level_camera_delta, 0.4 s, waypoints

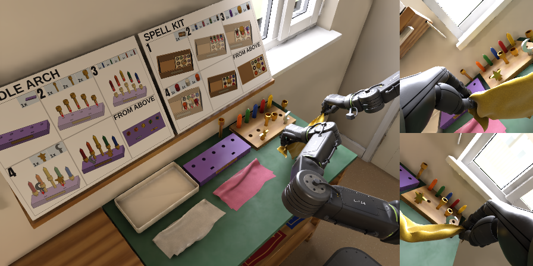R 499 890 971, -16 97 18, -63 -24 74, 0, tips 12 38 104, 18 42 106, 3 41 107, -11 38 102, -24 40 92. L 327 896 824, -15 97 18, 63 23 -74, 0, tips 13 -33 105, 18 -41 105, 3 -39 105, -10 -38 102, -24 -39 92. Base. Camera 1091, 0 72 70, 100 0 0

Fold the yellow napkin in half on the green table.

R502489497502500501500t507538473i496475486m503484490r500500500l500500500 L492482489502500503500t507459471i496525485m502512492r500500500l500500500 B500500500
